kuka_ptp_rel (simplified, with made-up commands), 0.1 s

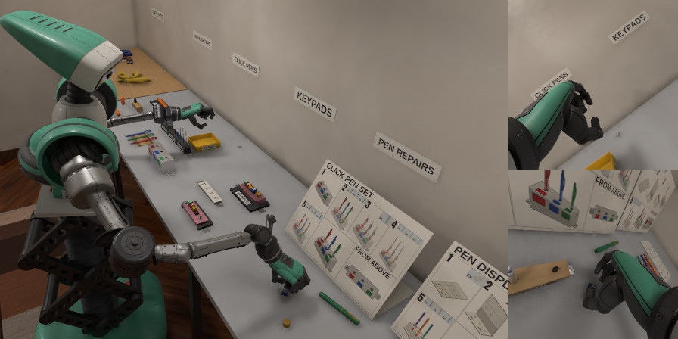R joints 44 61 -46 83 -142 58 -124, 591 -460 20, 1 1 -100, 85 -53 0, 17, tips 17 25 106, 17 70 108, 6 43 74, -10 40 66, -21 39 59. L joints -21 40 19 127 10 -18 34, 520 362 171, 75 0 -66, -66 1 -75, 16, tips 17 -25 106, 17 -68 108, 7 -44 74, -10 -40 66, -21 -39 59. Torso joints 246. Base. Camera 223 -1138 919, 27 79 -54, 95 -29 6

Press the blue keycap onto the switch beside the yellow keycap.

R: PTP_REL {A1 -0.12, A2 0.18, A3 0.02, A4 0.26, A5 0.02, A6 0.03, A7 0.14}
R: GRIP(16.8)
L: GRIP(15.7)
